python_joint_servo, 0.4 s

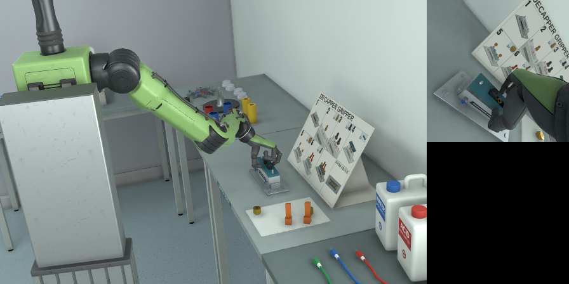R joints 10 40 66 -78 68, 392 -590 55, -22 -5 -97, 16 -99 1, 22, tips 17 21 106, 17 73 108, 6 45 63, -10 43 56. Torso joints 869. Base. Camera -1482 -344 979, 92 -3 -39, -7 -99 -10
arm.servo_j([0.167, 0.704, 1.160, -1.368, 1.193])
arm.gripper.move(0.022)
arm.move_thumb(0.017, 0.021, 0.106)
arm.move_index(0.017, 0.073, 0.108)
arm.move_middle(0.006, 0.045, 0.063)
arm.move_ring(-0.010, 0.043, 0.056)
torso.move(0.869)
base.move(0.000, 0.000, 0.000)

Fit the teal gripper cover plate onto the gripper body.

arm.servo_j([0.171, 0.700, 1.147, -1.358, 1.191])
arm.gripper.move(0.007)
arm.move_thumb(0.019, 0.038, 0.100)
arm.move_index(0.020, 0.056, 0.101)
arm.move_ring(-0.010, 0.044, 0.056)
